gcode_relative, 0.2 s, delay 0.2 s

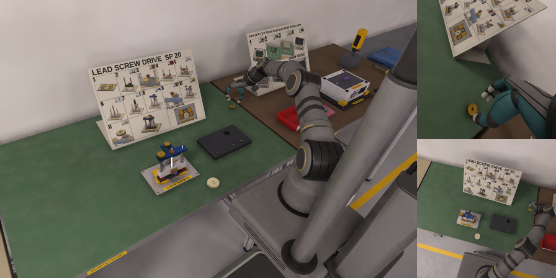R 619 -212 50, -1 0 -100, 87 49 0, 34, tips 12 16 105, 20 63 105, 6 63 105. Base. Camera -170 599 788, 57 -49 -66, -59 -80 9

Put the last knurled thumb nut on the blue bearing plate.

G91 G1 X0.0 Y0.0 Z0.0 A0.0 B0.0 C0.0 S34.3
